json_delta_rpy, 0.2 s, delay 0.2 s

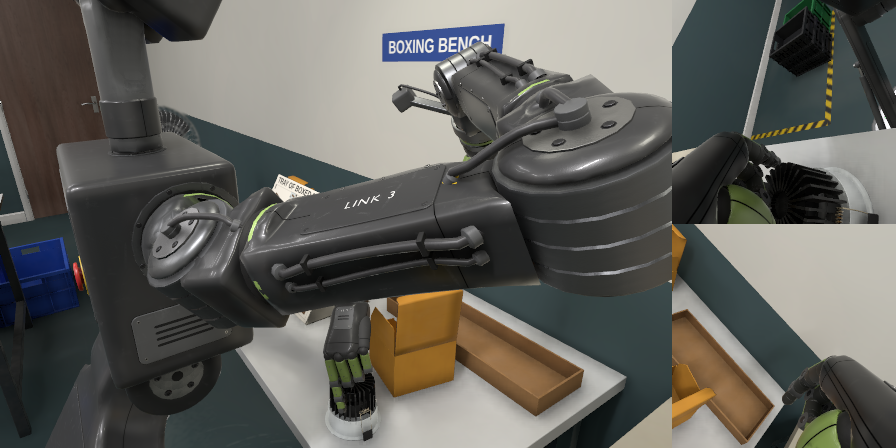R 441 -198 384, 0 1 -100, 97 26 0, 39, tips 15 10 124, 15 84 126, 6 44 74, -10 41 66, -22 39 60. L 281 -83 77, 15 -19 -97, 79 61 0, 65, tips 15 8 124, 15 -101 125, 7 -43 74, -10 -40 66, -21 -39 59. Base. Camera -61 -613 613, 48 80 -36, 85 -53 -3

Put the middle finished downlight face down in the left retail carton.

{"left": {"grip": 0.66, "thumb": {"thumb_x": -0.1, "thumb_y": -2.6, "thumb_z": 0.4}, "index": {"index_x": 0.2, "index_y": 1.7, "index_z": 0.5}}}
